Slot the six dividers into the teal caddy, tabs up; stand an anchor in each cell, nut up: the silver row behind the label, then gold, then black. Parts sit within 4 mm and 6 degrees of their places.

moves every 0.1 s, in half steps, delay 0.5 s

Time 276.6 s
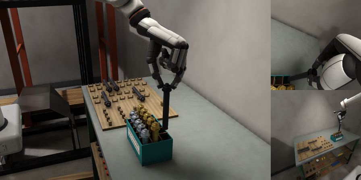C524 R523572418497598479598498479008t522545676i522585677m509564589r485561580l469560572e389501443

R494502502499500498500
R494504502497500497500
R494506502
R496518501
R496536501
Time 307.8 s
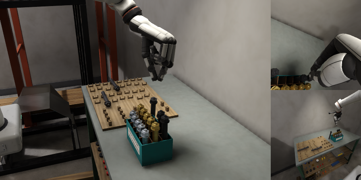C524 R517574438497598482598499479000t521555676i523578678m509562598r486558587l469557579e383498448

R495536517m500500503l501500502
R495522504504500499500
Rl500499502
hold
hold
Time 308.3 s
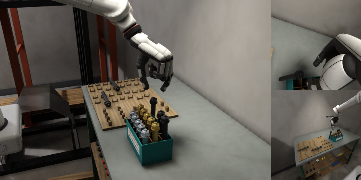C524 R516590452495600497598504479023t521536676i521597678m509562603r486557593l469556582e386499449

hold
hold
R498498501
R497498503
hold
hold
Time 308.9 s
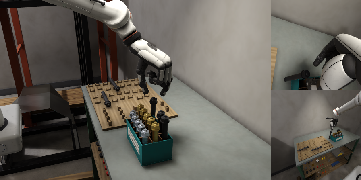C524 R516593453495600499598504479023t521536676i521598678m509562605r486557594l469555585e386500449

R496506501
R496514501
R497518503
R497518503
R497518503
R497518503
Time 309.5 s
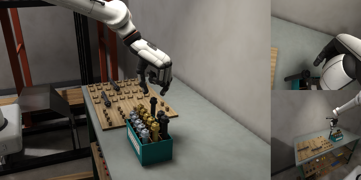C524 R515594453495600499598504479023t521536676i521598678m509562605r486557594l469555585e386500449

R496516501
R496514501
R497508500
hold
hold
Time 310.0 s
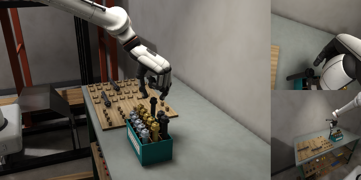C524 R515599454495600499598504479023t521536676i521598678m509562605r486557594l469555585e388500449

Rt500502500i500498500
Rt500504500i500496500
Ri500496500
Rt500503500i500496500
Rt500503500i500496500
Rt500503500i500496500
Rt500503500i500495500
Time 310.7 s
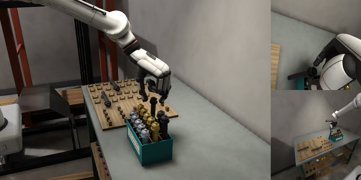C524 R515601454495600499598504479020t521538676i522597678m509562605r486557594l469555585e388500449

Rt500503500i500495500
Rt500503500i500495500
Rt500503500i501495500
Rt500499500i500499499
Rt500505499i501494498m500500499r500500499l501500499
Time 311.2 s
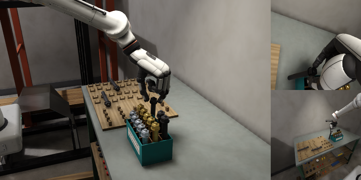C524 R515601454495600499598504479013t521542676i522590678m509562605r486557594l469555585e388500449

Rt501511497i502489496m500499495r500500496l501501496
Rt501515496i502486496
Ri502486496m500500495r500500496l501501496
Rt501514496m500500495r500500496l501501496
Rr500500496
Rm500500496r500501496l500501497
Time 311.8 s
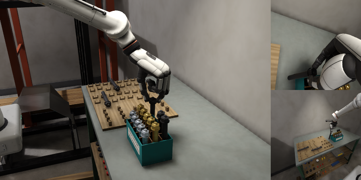C524 R515601454495600499598504479008t522544676i523585678m509562604r486557592l470556583e388500449

Rm500500496r499501496l500501497
R497498503
R496496514493498501500m500500496r499501496l500501497
R494494528484498500500
R495494538477500498500m500501497r500502498l500501498
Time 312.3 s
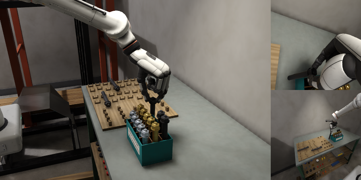C524 R515601454495600499598504479007t522545676i523585678m509562596r486557586l470557577e388500449

R496490539477500498500
R497480531482498497500t502514496m500502498r500502499
R498468520487498497500
R498446510494500499500
R498432504
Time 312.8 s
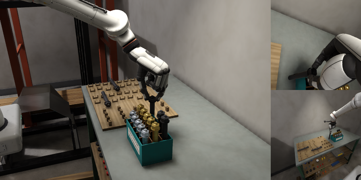C524 R514601459496599489598502479007t522545676i523585678m509562591r486559581l469559573e388501452

R499424498
R499422498
R499422498
R499430496
R500444487
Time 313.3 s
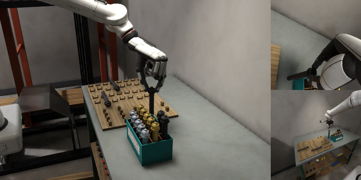C524 R514591463498598479598498479008t522545676i523585678m509564589r486560580l469560573e386500455

R501464473
R503484456
R505494442
R504500435
R504502432
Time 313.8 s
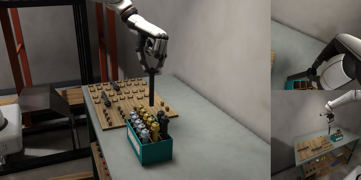C524 R514572462498598480598498480008t522545676i523585678m509564589r486560580l469560573e383498454

R505502437
R505500442
R502498458
R499498470
R499498486
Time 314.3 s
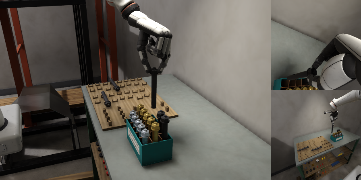C524 R516571447497598480598499480008t522545676i523585678m509564589r486560580l469560573e382498450

hold
hold
R496494501499500498500
hold
R497496500
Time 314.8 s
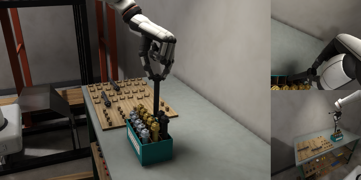C524 R517572436497598480598499480008t522545676i523585678m509564589r486560580l469560573e383498448

hold
hold
hold
hold
hold
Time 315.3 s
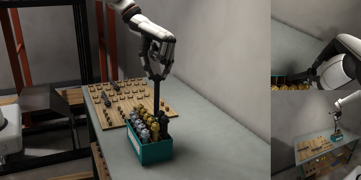C524 R517572436498598479598498480008t522545676i523585678m509564589r486560580l469560573e383498448

hold
R498498494
R496502488499500498500
R494506487
R496508488499500498500
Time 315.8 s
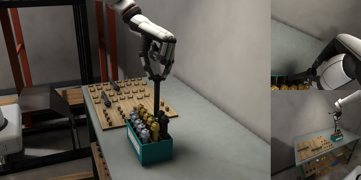C524 R517572436498598479598498480008t522545676i523585678m509564589r486560580l469560573e383498448

R497518493
R497534497499500498500
R497554500
R497566500
R497572500
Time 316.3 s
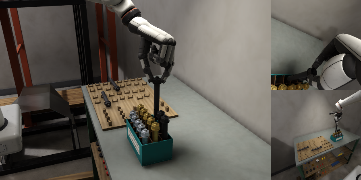C524 R517574434498598478598497480008t522545676i523585678m509564589r486560580l469560573e382498447

R497566500
R497550500
R497530500
R497516500
R497512500
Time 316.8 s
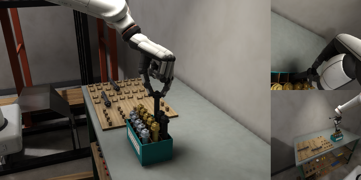C524 R517590433499598478598497480008t522545676i523585678m509564589r486560580l469560573e385499447

R498506501
R498500501
hold
hold
R496500498t501507498i501493498
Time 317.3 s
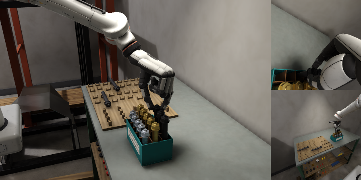C524 R517599433499597478598497480008t522545676i523585678m509564589r486560580l469560573e388500447

Rt501500500i500499500
Rt500499500i500501500
Rt500499500i500502500
Rt500498500i500502500
Rt500497500i500502500
Rt500492500i499509500m500498506r500499502l501497503
Rt500494500m500499506r500497509l500498504
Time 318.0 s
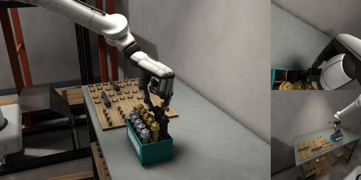C524 R517600433499597478598496480011t522543676i523587678m509564589r486560580l469560573e388500447

Rm500499511l501497508
Rm499500506r500499504
Rm499501505r500500503l500500504
Rm500500503r500500503l500500503
Rm500500503
Rm500500503r500500503l501500502
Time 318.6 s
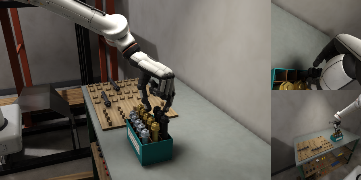C524 R517600433499597478598496480022t522536676i522596678m509562596r486557587l469557578e388500447

Rm500500503r500500503l501500502
R498488501
R498472501m500500502
R497456505
R493446513
R486452534502496499500
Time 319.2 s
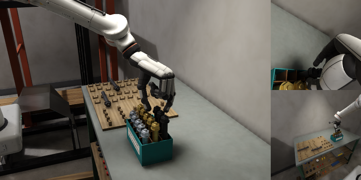C524 R517600433499597478598496480023t522536676i522597679m509562603r486557592l470556584e388500447

R475474559503494500500
R466492582504490499500
R459498602506486498500
R454502612507486499500
R453510613507486499500
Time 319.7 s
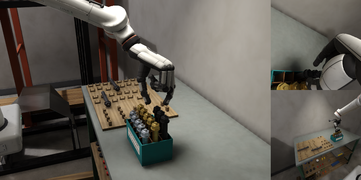C524 R516590436500598478598496480023t522536676i522597679m509562605r486557594l470556585e384498448

R454520615507484499500
R454530615510484500500
R456534611510486500500
R456534608510486500500
R456534611509484498500
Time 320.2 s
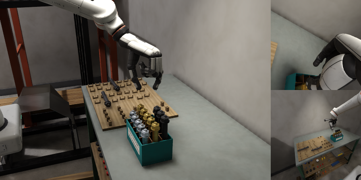C524 R507589462503598482599495491023t522536676i522597679m509562605r486557594l470556585e374496452

R457534609507484499500
R456536611508484501500t499500500
R457536609510486500500
R455538609509486498500
R456536608509484498500
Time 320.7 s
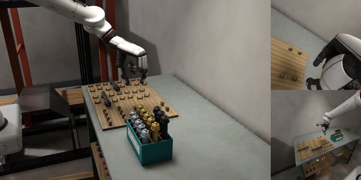C524 R495598493508599489600493505023t522536676i522597679m509562605r486557594l470556585e371495455

R456536611510484500500
R457534609509484498500
R460534597509486498500
R466536579507488499500
R479534550506492501500
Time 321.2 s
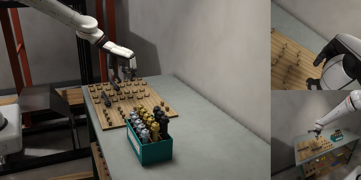C524 R484608524511599496598490518023t521536676i522597679m509562605r486557594l470556585e374497463

R492530522
R497522505
hold
hold
R500496497502500499500
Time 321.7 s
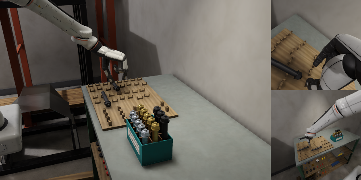C524 R474618551512599502595488530023t521536676i522597679m509562605r486557594l470556585e378501473

hold
hold
hold
hold
R499498496
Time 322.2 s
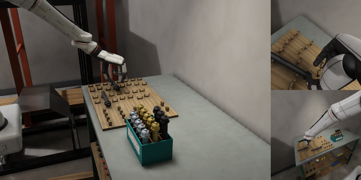C524 R473622553512599504595488530023t521536676i522597679m509562605r486557594l470556585e379502475

R501498494
hold
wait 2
R499508498500498500500
R497520497
R496528495500498500500
